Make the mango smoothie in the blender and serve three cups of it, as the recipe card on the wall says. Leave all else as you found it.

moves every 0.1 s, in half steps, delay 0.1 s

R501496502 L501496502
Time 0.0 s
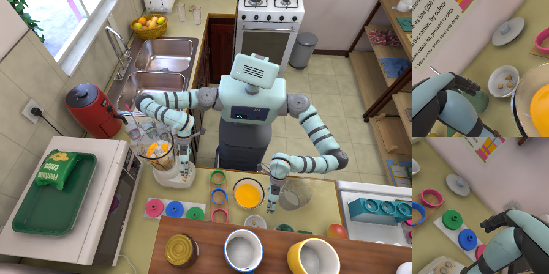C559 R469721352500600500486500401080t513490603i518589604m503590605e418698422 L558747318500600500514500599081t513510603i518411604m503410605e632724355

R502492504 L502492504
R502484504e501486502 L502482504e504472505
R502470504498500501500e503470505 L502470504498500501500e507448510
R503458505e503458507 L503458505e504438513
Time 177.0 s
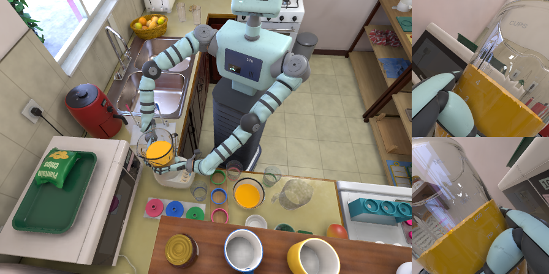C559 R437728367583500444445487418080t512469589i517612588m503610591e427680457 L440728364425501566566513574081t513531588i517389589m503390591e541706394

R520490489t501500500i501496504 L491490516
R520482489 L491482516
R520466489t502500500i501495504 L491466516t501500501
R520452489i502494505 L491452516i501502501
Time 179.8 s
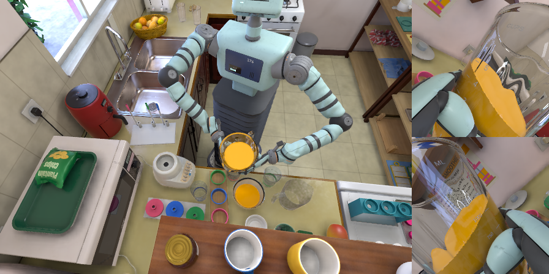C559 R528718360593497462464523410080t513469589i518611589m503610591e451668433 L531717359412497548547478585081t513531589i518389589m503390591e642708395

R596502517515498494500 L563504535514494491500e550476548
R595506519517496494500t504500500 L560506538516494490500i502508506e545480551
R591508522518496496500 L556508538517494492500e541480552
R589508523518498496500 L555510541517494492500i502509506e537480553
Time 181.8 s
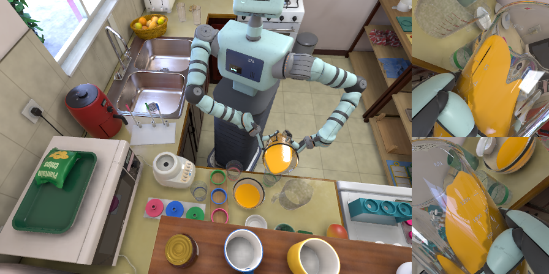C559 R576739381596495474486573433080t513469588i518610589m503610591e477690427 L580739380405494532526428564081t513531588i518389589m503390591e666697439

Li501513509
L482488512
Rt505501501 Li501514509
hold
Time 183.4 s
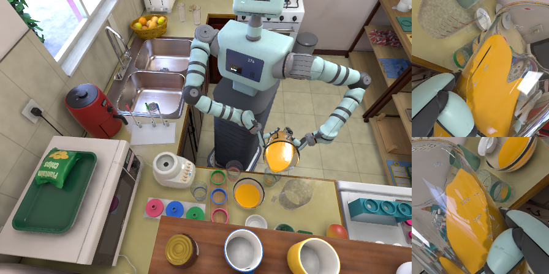C559 R577736383596493474488574434080t513469588i518610589m503610591e474695429 L581735382405497531523426563081t513531588i518389589m503390591e668691439

R516484498502500502500t504502502e521490491 L482486510502500498500i501516510e501498496
L482486512502500498500e499500496
R516486498502500502500 L480484513t503499501e501496496
R516484498i503488508 L480484513501502496500e502490491
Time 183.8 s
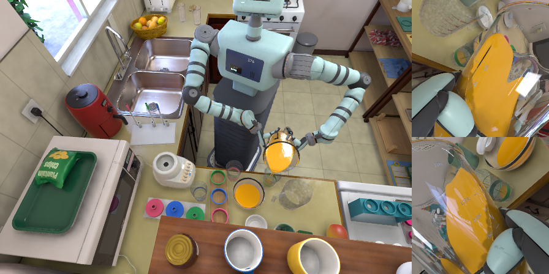C559 R577735383596493474488575435080t513469589i518610589m503610591e473695429 L581735382405497531523424561081t513531588i518389589m503390591e668691439

R516486498502502502500 Le502490489
R516486498502502502500 L480484511502502498500
R516486500502500502500
R516486498502500502500 L482486512499500496500i501517509
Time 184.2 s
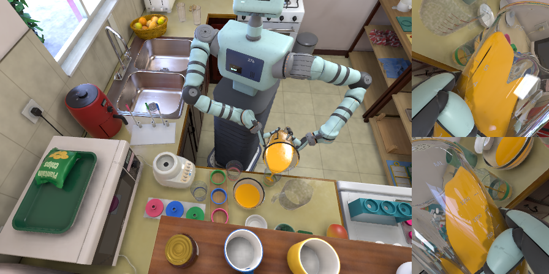C559 R577734383596493473489577437080t513469589i518610589m503610591e473694429 L581734382405497532522422559081t513531588i518389589m503390591e668690438

R516486498502500502500 L482486512501500496500
R516486498502500502500 L480484513
R516486498502500502500t503502501 L480484513500502498500
R516486498i502488508 L482486510500502498500i501517510
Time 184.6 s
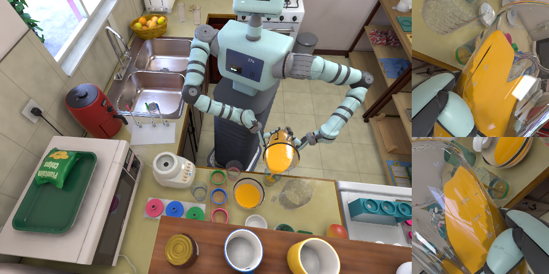C559 R577734383596492473490579440080t513469589i518610589m503610591e473693428 L581733382405497531522421557081t513531588i518389589m503390591e668689438

L482488510499500496500
Rt504502501
R516488500i502487508
hold
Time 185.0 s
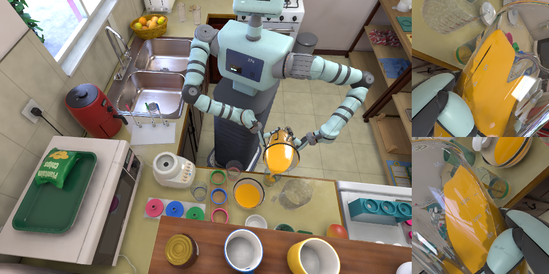C559 R577734382596492473490579440080t513469588i518610589m503610591e473692428 L581733382405497531521420556081t513531588i518390589m503390591e669688437

hold
hold
hold
Li500517511
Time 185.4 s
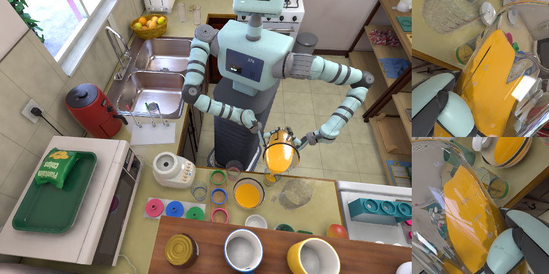C559 R577733383596493473490579440080t513468588i518610589m503610591e473692428 L581733382405497531521420556081t513531588i518390589m503390591e669688437

hold
Rt504503502 Li500518511
L480488513
hold
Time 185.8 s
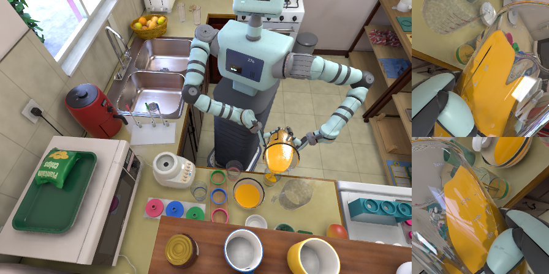C559 R577733383596493473489579440080t513468588i518610589m503610591e473692428 L581733381405497531521420556081t513531588i518389590m503390591e669688437

hold
hold
Rt504503503
hold
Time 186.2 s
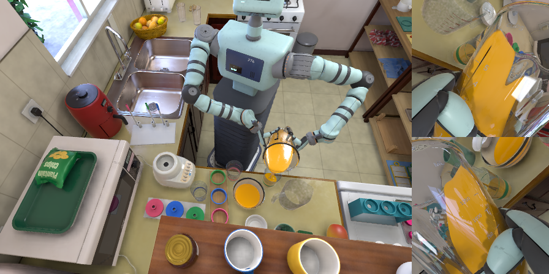C559 R577733383596493473489579440080t513468588i518610589m503610591e473692428 L581733382405497531521420556081t513531588i518389590m503390591e669688437

hold
hold
Li500519510
hold
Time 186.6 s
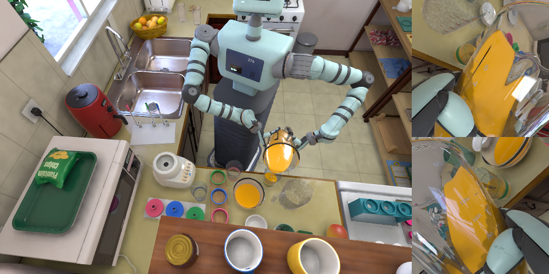C559 R577733383596493473489579440080t513469589i518610590m503610591e473692428 L581733382405497531521420556081t513531588i518389590m503390591e669688437

L482488512498502498500
Lt504498501
hold
hold
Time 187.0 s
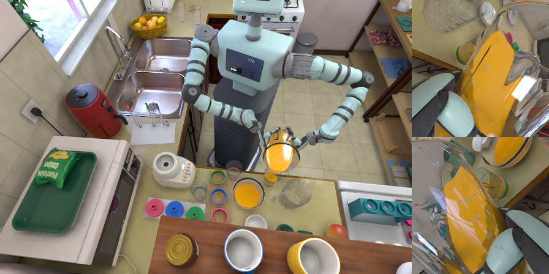C559 R577733383596493473489579440080t514469589i518610590m503610591e473692428 L581733382405497531521420556081t514532588i518390590m503390591e669688437

Rt503503501 Lt504498502
hold
hold
Rt504503502i502487508 Lt503498502
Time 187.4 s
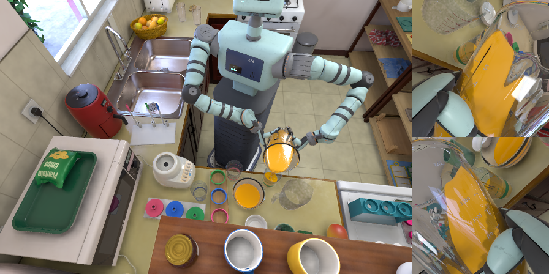C559 R577733383596493473489579440080t513468588i518610589m503610591e473692428 L581733382405497531521420556081t514531588i518390590m503390591e669688437

hold
hold
hold
Rt504504503
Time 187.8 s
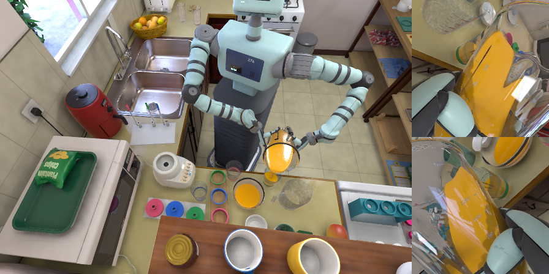C559 R577733383596493473489579440080t514468588i518610590m503610591e473692428 L581733382405497531521420556081t514531589i518390590m503390591e669688437

Li500518510
hold
hold
hold
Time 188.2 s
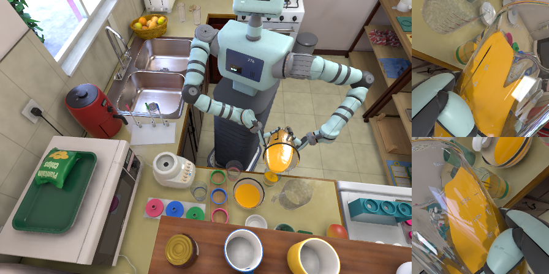C559 R577733383596493473489579440080t514468588i518610590m503610591e473692428 L581733382405497531521420556081t514531589i518390590m503390591e669688437

hold
hold
hold
Rt504504503
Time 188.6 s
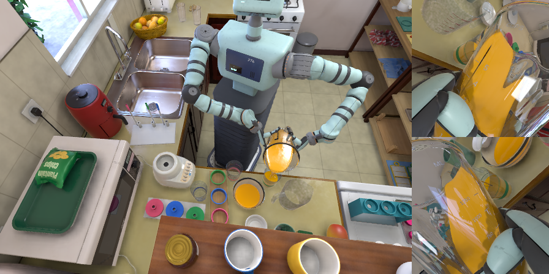C559 R577733383596493473489579440080t514468588i518610590m503610591e473692428 L581733382405497531521420556081t514531589i518390590m503390591e669688437

L480490513
R516496500491500504500 L480496513490500500500
R516504500483500506500 L480502513482500502500
R516508500477500507500 L480506513477502505500
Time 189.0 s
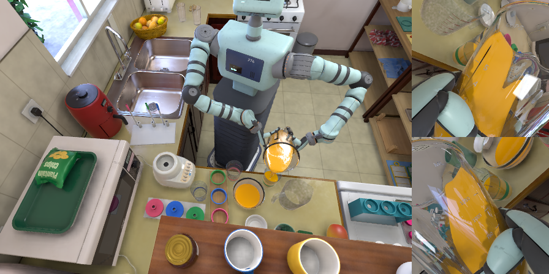C559 R577734383596493474489577437080t514469588i518610589m503610591e473693428 L581734382405497531522423560081t514531589i518390590m503390591e668690438

R516508498478500509500e525532509 L480508513475502506500
R516502498485502507500i502487509e523520503 L480502513i501518510
hold
hold
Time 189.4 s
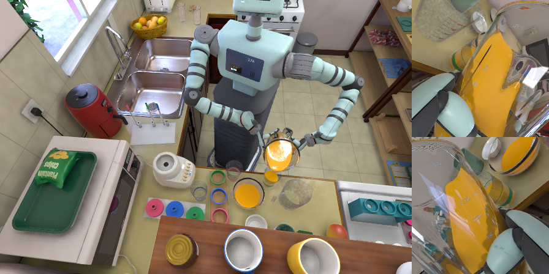C559 R577738383596493474485568428080t513469588i518610590m503610591e473700431 L581737382405497532525431568081t514531589i518390589m503390591e666698443

R518488498498500500500t504505503
hold
Ri502487508
hold
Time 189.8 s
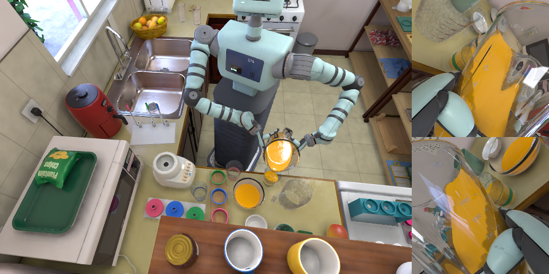C559 R577738383596493474486568428080t513468588i518610590m503610591e473701432 L581737382405497532525431568081t513531589i518390589m503390591e666698443

Rt504505504 Lt503498501
Ri502487508
hold
hold
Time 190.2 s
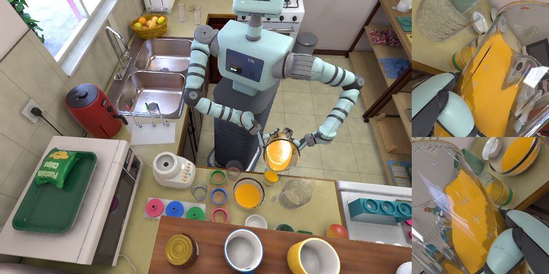C559 R577738383596493474486568428080t513469588i518610590m503610591e473701432 L581737382405497532525431568081t513531588i518390589m503390591e666698443

Lt504498502
hold
hold
hold
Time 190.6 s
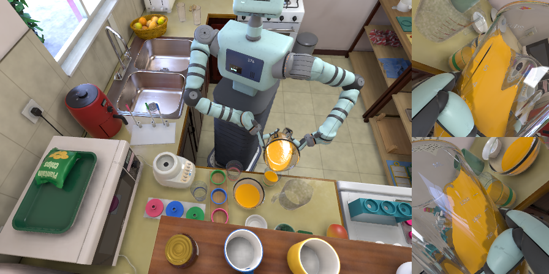C559 R577738383596493474486568428080t513469589i518610590m503610591e473701432 L581737382405497532525431568081t513531588i518390589m503390591e666698443

hold
hold
hold
R516484500504500501500 L482484512502502498500t504497502
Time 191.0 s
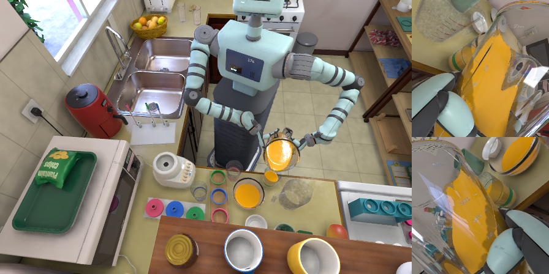C559 R577738383596493474486568428080t513469589i518610590m503610591e473701432 L581737382405497532525431568081t513531588i518390589m503390591e666698443

R516480500508500500500 L482480512507502496500
R516478500512500497500i502487507 L480478513511500493500
R516476498516500496500 L482476510513500493500
R516478498512500497500 L482478510509502496500
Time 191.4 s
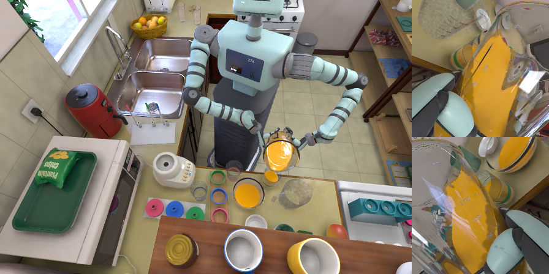C559 R577736383596493474487574434080t513469589i518610590m503610591e473698430 L581735382405497531523426563081t513531588i518390590m503390591e667694441

R516482498506500501500 L480482513505502497500
R516486498504500501500
R516486500 L482486512502502498500
L482486512
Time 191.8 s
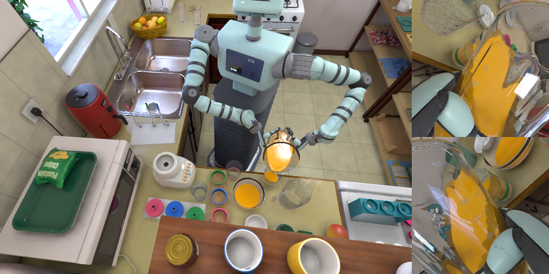C559 R577734383596493474489577438080t513469589i518610589m503610591e473695429 L581734382405497531522423559081t513532588i518390589m503390591e668691439

R516488498502500502500t504505503i502487508 L482486512499500496500
hold
Lt504497503
hold
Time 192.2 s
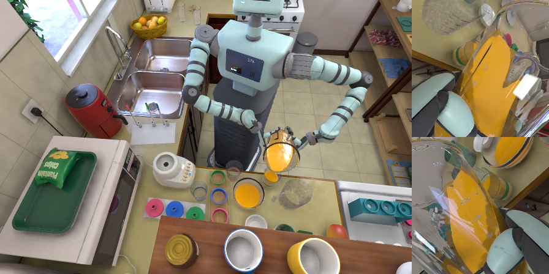C559 R577734383596493474489578439080t513469588i518610589m503610591e473694429 L581734382405497531521421558081t514532588i518390589m503390591e668689438

Ri502488509 L480488511498502498500
hold
Lt503497502
hold
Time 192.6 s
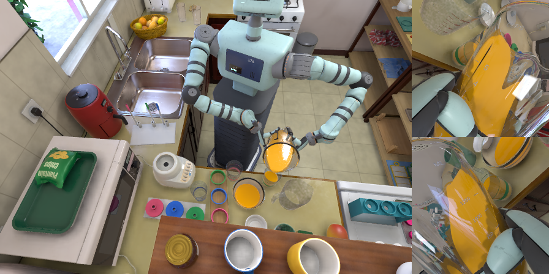C559 R577734383596493473489578439080t513468588i518611590m503610591e472694429 L581734382405497532522421558081t514531589i518390589m503390591e668689438

hold
Ri501487508
R516488500498500500500i501486508 Li500519511
R516490500
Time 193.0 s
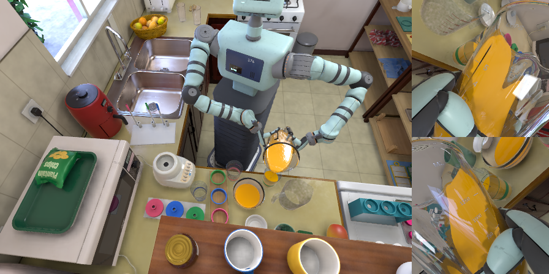C559 R577734383596493473489578439080t513468588i518610590m503610591e473694429 L581733382405497531522421558081t514531588i518390589m503390591e668689438

R516496500493500504500 L482494512492500500500
R516502500485500506500t504506504 L482502512484502504500
R516506500479500507500i502487508 L482506512477502505500
R516508498476500510500e525532509 L480508513475500506500
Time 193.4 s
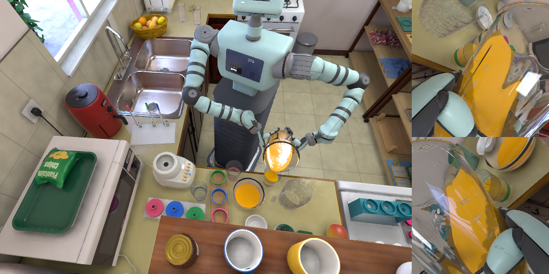C559 R577736383596492474488574433080t513469588i517610589m503610591e473697430 L581735382405497532523426563081t514531588i517390590m503390591e668693440

R516502498483500508500t505506505 L480504513482500502500
R516494500493500504500 L480494511492502500500i501519511
Rt505506505
Rt504506504
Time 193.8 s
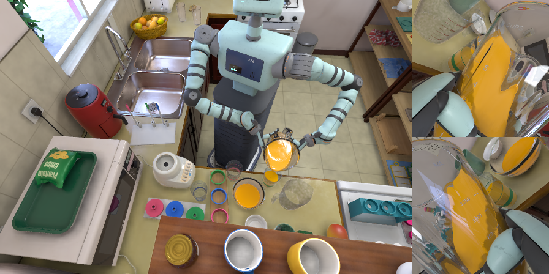C559 R577738383596493475485566427080t513469589i518610590m503610591e473702432 L581737382405497532525433570081t514531588i517390590m503390591e665700444

hold
hold
Ri502487508 Li501519510
hold
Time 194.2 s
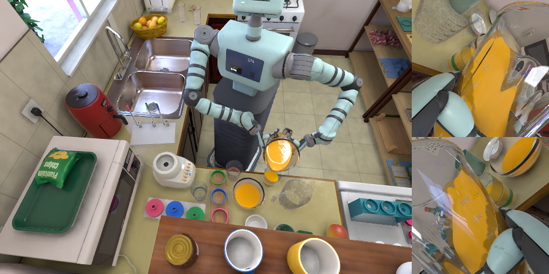C559 R577738383596493474485567427080t513469589i518610590m503610591e473702432 L581738381405497532525433570081t513531588i518390590m503390591e665699444

hold
Lt504496503
hold
hold
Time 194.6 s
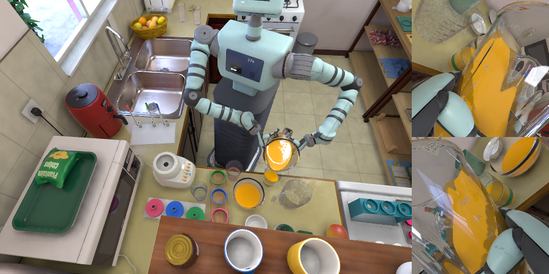C559 R577738383596493474485567427080t513469589i518610590m503610591e473702432 L581738382405497532525433570081t513531588i518390590m503390591e665699444

hold
hold
hold
Li501518510
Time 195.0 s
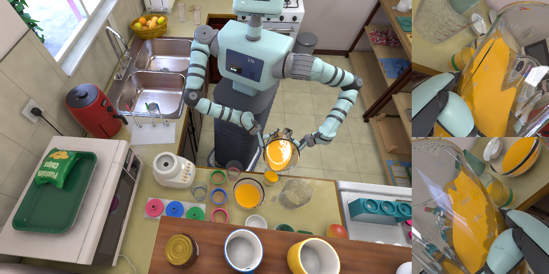C559 R577738383596493474485567427080t513469589i518610590m503610591e473702432 L581738382405497532525433570081t513531588i518390590m503390591e665699444

hold
hold
R516486500504500499500 L482486512502502498500
R516480500508500498500 L482480512507502496500
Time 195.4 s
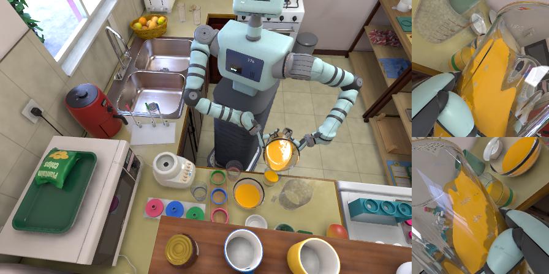C559 R577738383596493474485567427080t513469589i518610590m503610591e473702432 L581738382405497532525433570081t513531588i518390590m503390591e665699444

R516476500514500497500 L482476512513500493500
R516474500518500496500 L482474512515500493500i501518510
R516476500514500497500t505506504 L482476512513502495500
R516480498508500500500 L480480513507502496500
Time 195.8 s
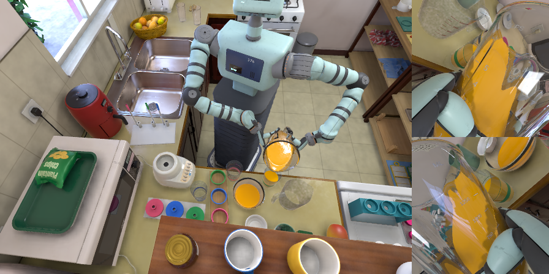C559 R577735383596492473488575435080t513469589i518610590m503610591e473698431 L581735382405497531522425562081t514531588i518390590m503390591e668693441

R516484498504500501500 L480484511503502497500
R516486500504500499500 L482486510502502498500t504496503
L482486512502502498500
R516488500
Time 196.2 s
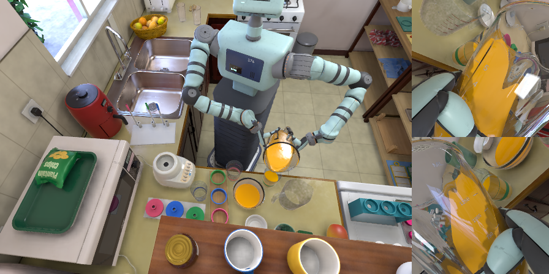C559 R577734383596492473489578438080t513469589i518610589m503610591e472696430 L581734382405497532522422558081t514531588i518390590m503390591e668690438

R516488500500500502500
hold
hold
hold
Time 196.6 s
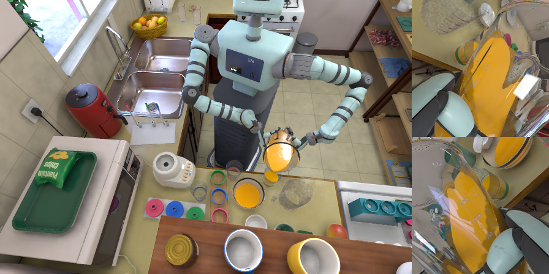C559 R577734383596493473489578439080t514469589i518610589m503610591e472695429 L581734382405497532522421558081t514531588i518390590m503390591e668690438

hold
hold
hold
R516496500489500505500 L480496513488500501500i500518510
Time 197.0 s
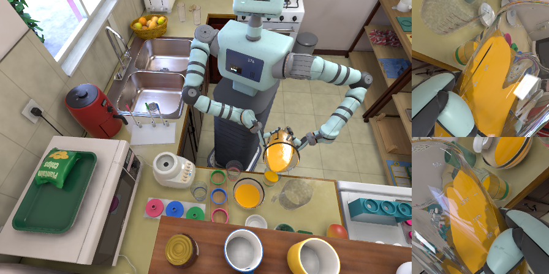C559 R577734383596493473489578439080t514469589i518610589m503610591e472695429 L581734382405497532522421558081t514531588i518390590m503390591e668690438

R516506500481500506500 L480504513480500503500
R516508500477500507500i502487509 L482506512477502505500
R516506498478500509500t504507504 L482506510477502505500
R516500498 L480500511484500502500
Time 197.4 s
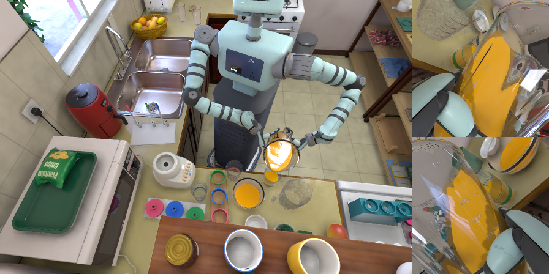C559 R577737383596493474486569429080t514469589i518610590m503610591e473700431 L581737382405497532525430567081t514531588i518390589m503390591e667696442

hold
R516490498498500500500
Rt505507505
hold
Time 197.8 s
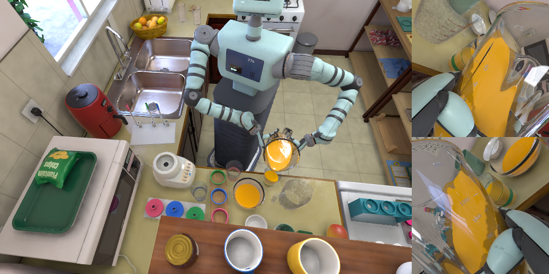C559 R577738383596493474485567427080t513468588i518610590m503610591e473702432 L581738382405498531525433570081t514531588i517390589m503390591e665700444

R516488500498500502500i501486508 L482490512
hold
Rt504507505 Li501518510
hold
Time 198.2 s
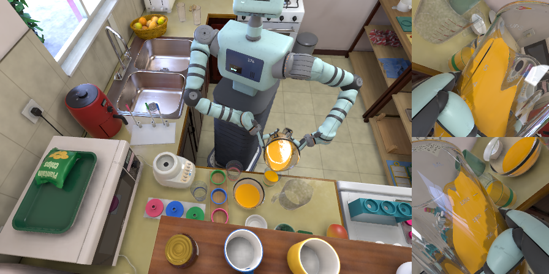C559 R577738383596493474485566427080t513469588i518610590m503610591e473702432 L581738382405498531525433570081t514531588i518390590m503390591e665700445

hold
Ri502487508
hold
hold
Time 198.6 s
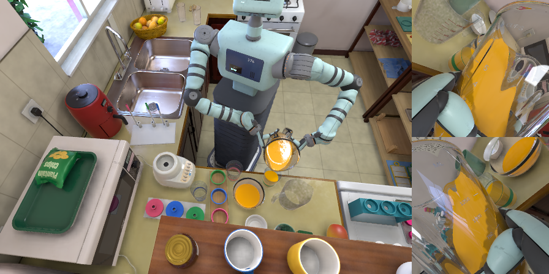C559 R577738383596493474485566427080t513469589i518610590m503610591e473702432 L581738382405498531525433570081t514531588i518390590m503390591e665700445

hold
hold
hold
hold
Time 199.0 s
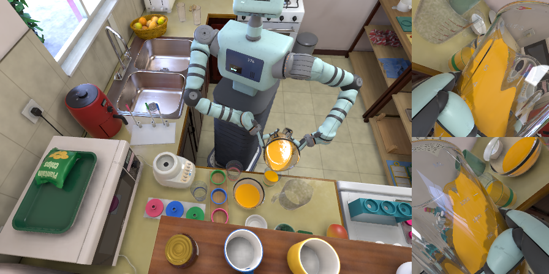C559 R577738383596493474485566427080t513469589i518610590m503610591e473702432 L581738382405498531525433570081t514531588i518390590m503390591e665700445

hold
R516486500504500499500t505507504 L482486512502502498500
R516482500508500498500 L482482512507502496500
R516476500512500497500 L482476512513502493500
